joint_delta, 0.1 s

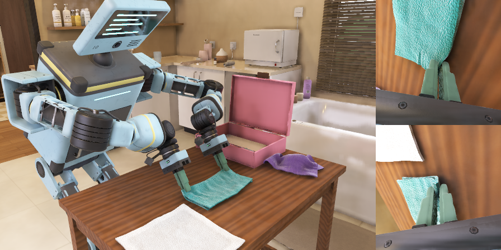R joints 119 8 -109 106 -131 86 25, 508 0 750, 55 -10 -83, -82 13 -56, 6. L joints 100 53 -87 122 38 -68 -22, 535 208 748, 55 -10 -83, -82 13 -56, 4. Torso joints 317. Base. Camera 1095 -743 1287, -58 75 -31, 80 60 -3

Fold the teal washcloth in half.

R499492485510491504524501 L488509496515480501511496 T499 B500500500
